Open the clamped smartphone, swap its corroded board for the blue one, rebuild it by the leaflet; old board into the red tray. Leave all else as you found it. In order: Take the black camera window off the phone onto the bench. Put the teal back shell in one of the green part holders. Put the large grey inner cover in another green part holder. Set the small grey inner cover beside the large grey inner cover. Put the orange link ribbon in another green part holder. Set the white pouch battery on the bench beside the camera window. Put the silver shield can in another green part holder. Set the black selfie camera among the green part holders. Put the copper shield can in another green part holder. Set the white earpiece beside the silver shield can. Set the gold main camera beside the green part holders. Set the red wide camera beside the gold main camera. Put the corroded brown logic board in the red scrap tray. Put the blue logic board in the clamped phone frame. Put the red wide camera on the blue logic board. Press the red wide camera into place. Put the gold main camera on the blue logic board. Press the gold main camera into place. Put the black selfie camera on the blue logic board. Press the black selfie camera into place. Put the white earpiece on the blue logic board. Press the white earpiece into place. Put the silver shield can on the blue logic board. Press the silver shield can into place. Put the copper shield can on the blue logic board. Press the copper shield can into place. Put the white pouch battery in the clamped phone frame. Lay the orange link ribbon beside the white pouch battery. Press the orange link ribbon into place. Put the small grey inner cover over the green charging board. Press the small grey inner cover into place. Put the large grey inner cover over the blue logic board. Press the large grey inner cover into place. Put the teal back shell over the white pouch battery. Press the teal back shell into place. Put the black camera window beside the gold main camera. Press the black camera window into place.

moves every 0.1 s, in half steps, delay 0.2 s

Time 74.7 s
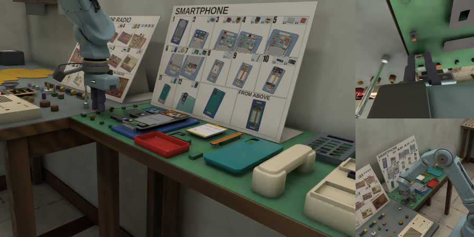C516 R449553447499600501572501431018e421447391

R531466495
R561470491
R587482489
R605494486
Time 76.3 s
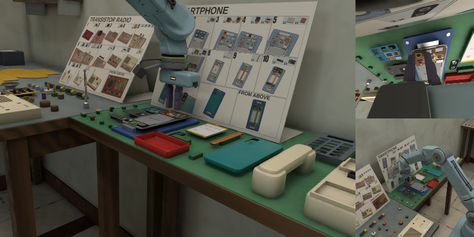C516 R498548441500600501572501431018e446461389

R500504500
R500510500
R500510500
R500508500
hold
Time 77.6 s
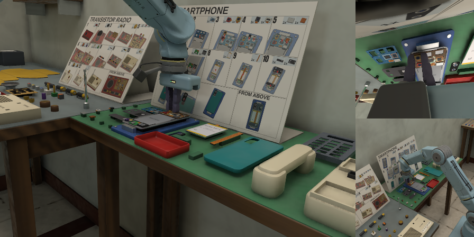C516 R499550441500600501572501431012e447461389

hold
R500498500
R500496500
R500490500
R499488503
R486484516
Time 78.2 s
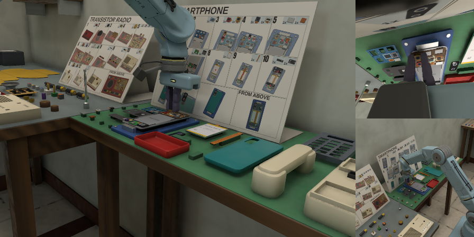C516 R499549441500600501572501431012e446461389

R468482534500500500504
R448488556
R436496569
R428500578
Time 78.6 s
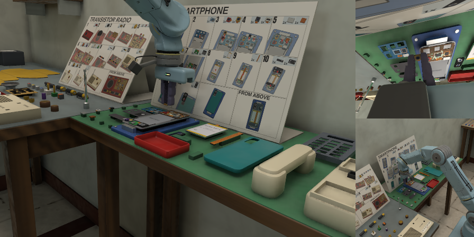C516 R492546447500600501572501431012e442460392

R426502579
R431508571
R442514561
R463522542
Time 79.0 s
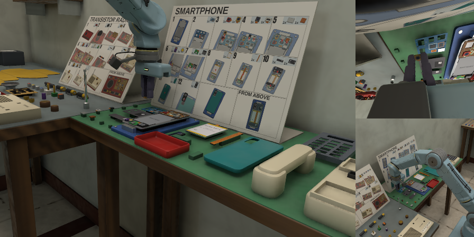C516 R476546463500600501572501431012e435461401

R481528521
R493526508
R498518501
R500512500
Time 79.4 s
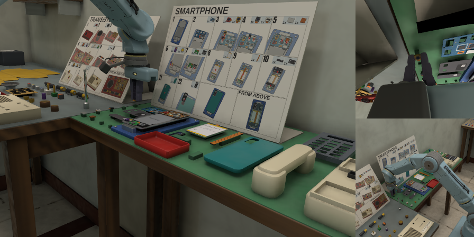C516 R471551469499600501572501431012e434464406

R500508500
hold
hold
R502500499500500500510
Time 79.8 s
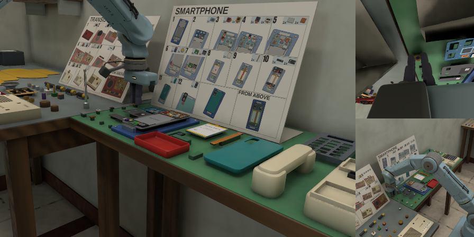C516 R471553469499600501572501431012e434465406

hold
R500500500
hold
hold
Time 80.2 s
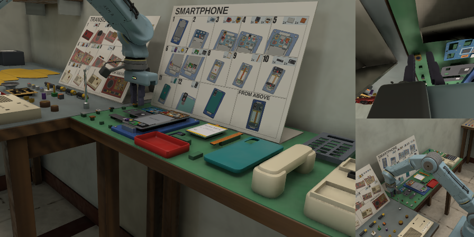C516 R471553469499600501572501431022e434465406

hold
hold
R500500500500500500495
hold
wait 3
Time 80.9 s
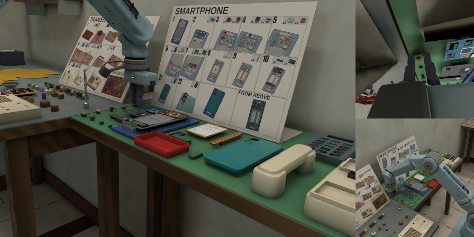C516 R471553469499600501572501431017e434465406

hold
R498498501
R498492501
R502484499
R510472488503500496500
R519464472507500492500
R537468445511500490500
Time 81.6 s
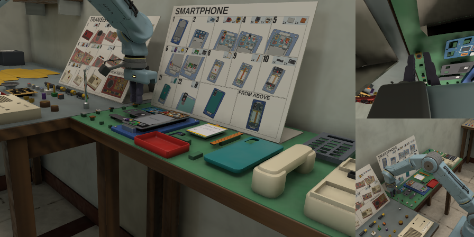C516 R471551469500600501572501431017e433463404

R553482423511500490500
R563490409512500489500
R560494411511500487500
R558498416511500487500
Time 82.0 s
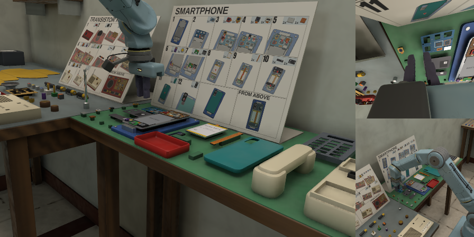C516 R480545456507599509572501431017e435454392

R552502426512500489500
R536512448511500490500
R520518469509502491500
R508512489
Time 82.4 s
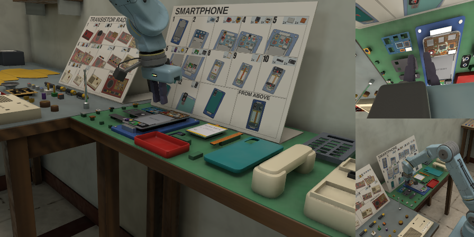C516 R493545439516597518572501431017e437450381

R502504495
hold
hold
R501504502
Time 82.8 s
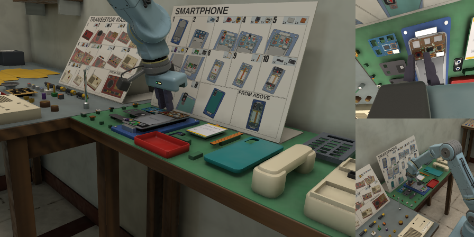C516 R494547436519596521572501430017e438450380

R502510504
R501512502
hold
R502502499
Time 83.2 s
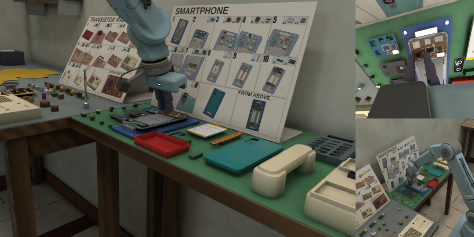C516 R495549437519596521572501430017e438451380

R502502499500500500490
hold
hold
hold
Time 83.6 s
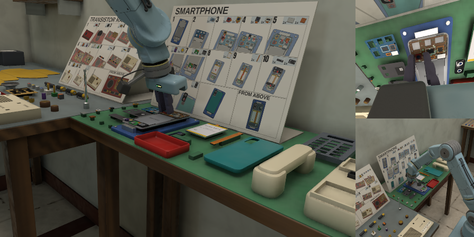C516 R495549437519596521572501430015e439451380

hold
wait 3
R499498503
R499496503
R499490503
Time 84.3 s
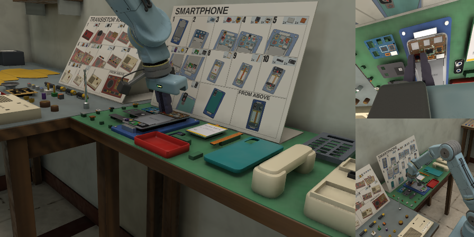C516 R495549436519596520572500430011e438451380

R496486502
R482486514
R464488530500498500504
R443492547
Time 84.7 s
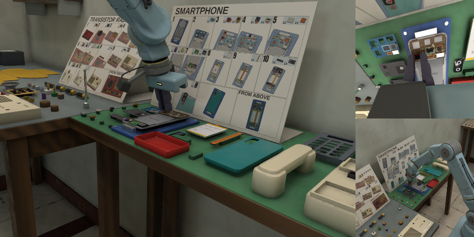C516 R494547437519596521572501430011e437449380

R427498560500500500500
R418498567
R419500566
R427506560
